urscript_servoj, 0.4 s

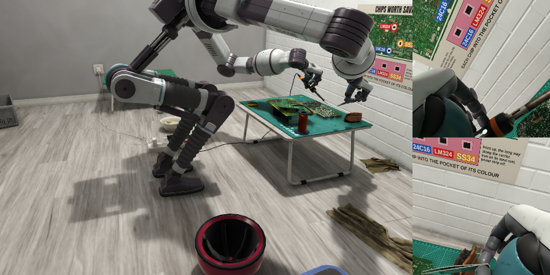R joints 115 63 -96 108 36 -35 85, 821 -249 396, 7 37 -93, 99 -11 3, 0, tips 26 48 133, 28 65 135, 9 56 79. L joints 83 25 -58 106 -14 -97 45, 828 101 405, 20 48 -85, -97 -1 -24, 17, tips 22 -39 154, 32 -76 153, 5 -76 151. Torso joints 58. Base. Camera -276 -1387 843, 28 88 -39, 95 -31 -2
servoj([2.0150, 1.1002, -1.6724, 1.8804, 0.6330, -0.6111, 1.4910]) # right
rq_move(255) # right
set_thumb([0.026, 0.048, 0.133]) # right
set_index([0.028, 0.065, 0.135]) # right
set_middle([0.009, 0.056, 0.079]) # right
servoj([1.4455, 0.4289, -1.0101, 1.8583, -0.2519, -1.6869, 0.7827]) # left
rq_move(219) # left
set_thumb([0.022, -0.039, 0.154]) # left
set_index([0.032, -0.076, 0.153]) # left
set_middle([0.005, -0.076, 0.151]) # left
set_torso([0.058])
set_base([0.000, 0.000, 0.0000])

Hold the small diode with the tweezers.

servoj([1.9853, 0.9369, -1.6524, 1.8353, 0.5344, -0.7043, 1.6043]) # right
rq_move(254) # right
set_thumb([0.028, 0.055, 0.129]) # right
set_index([0.029, 0.058, 0.132]) # right
servoj([1.4050, 0.4448, -1.0241, 1.8666, -0.2989, -1.6959, 0.8276]) # left
rq_move(251) # left
set_thumb([0.023, -0.056, 0.149]) # left
set_index([0.031, -0.068, 0.150]) # left
set_middle([0.006, -0.070, 0.149]) # left
set_base([0.000, 0.000, 0.0001])
